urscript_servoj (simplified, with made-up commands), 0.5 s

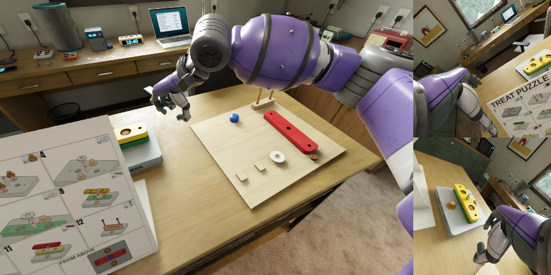R joints 114 52 -76 112 72 -65 27, 543 -123 147, 1 0 -100, 83 56 1, 21, tips 16 22 107, 17 72 108, 6 44 74, -10 40 66. L joints 143 81 -70 105 89 -95 23, 453 397 348, 0 0 -100, -100 0 0, 96, tips 15 12 123, 21 -106 124, 4 -106 125, -13 -107 122. Torso joints 358. Base. Head -27 45. Camera 179 -38 439, 62 -32 -71, -46 -89 0
right: servoj([1.9821, 0.9120, -1.3299, 1.9517, 1.2484, -1.1351, 0.4773])
right: rq_move(200)
right: set_thumb([0.016, 0.022, 0.107])
right: set_index([0.017, 0.072, 0.108])
right: set_middle([0.006, 0.044, 0.074])
right: set_ring([-0.010, 0.040, 0.066])
left: servoj([2.4904, 1.4220, -1.2161, 1.8266, 1.5543, -1.6604, 0.3981])
left: rq_move(0)
left: set_thumb([0.015, 0.012, 0.123])
left: set_index([0.021, -0.106, 0.124])
left: set_middle([0.004, -0.106, 0.125])
left: set_ring([-0.013, -0.107, 0.122])
set_torso([0.358])
set_base([0.000, 0.000, 0.0000])
set_head([-0.4773, 0.7932])

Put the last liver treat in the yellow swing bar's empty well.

right: servoj([1.9110, 1.3214, -1.3235, 2.1376, 1.4191, -1.0009, 0.2126])
right: rq_move(199)
right: set_index([0.016, 0.072, 0.107])
right: set_ring([-0.010, 0.040, 0.065])
left: servoj([2.4892, 1.4231, -1.2168, 1.8289, 1.5531, -1.6596, 0.3989])
